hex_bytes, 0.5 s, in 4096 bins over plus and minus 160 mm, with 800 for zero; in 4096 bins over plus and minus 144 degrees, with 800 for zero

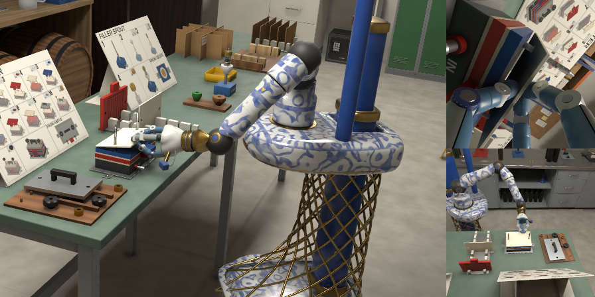R -186 690 1701, -92 19 33, -18 -98 7, 1, tips 0 -11 146, 6 5 146, -6 5 146. Base. Camera 1635, 3 38 93, 100 -8 0

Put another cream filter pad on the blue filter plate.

7FB7E471E800800800E7280076A8238A785E82F77485C82E800800800
